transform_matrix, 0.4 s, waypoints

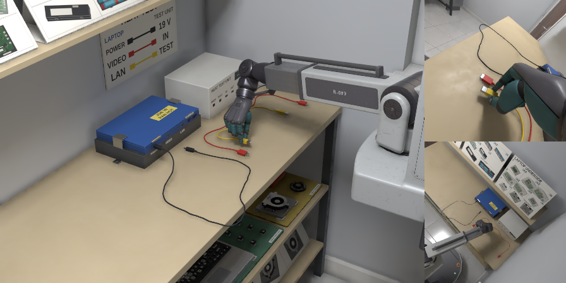R 595 -50 32, -10 0 -99, 3 100 0, 0, tips 15 36 121, 16 59 122, 7 33 80, -8 30 73, -16 31 63. Base. Camera -300 1497 1074, 47 -72 -51, -84 -54 -2
matrix: -0.994 0.030 -0.101 0.595 0.030 1.000 0.000 -0.050 0.101 -0.003 -0.995 0.032; gripper: 0.000; thumb: 0.015 0.036 0.121; index: 0.016 0.059 0.122; middle: 0.007 0.033 0.080; ring: -0.008 0.030 0.073; little: -0.016 0.031 0.063
base: 0.000 0.000 0.000

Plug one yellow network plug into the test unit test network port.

matrix: -0.950 0.296 -0.097 0.598 0.295 0.955 0.027 -0.057 0.101 -0.003 -0.995 0.051; thumb: 0.020 0.071 0.101; index: 0.024 0.024 0.103; middle: 0.007 0.032 0.073; ring: -0.008 0.028 0.066; little: -0.016 0.030 0.059
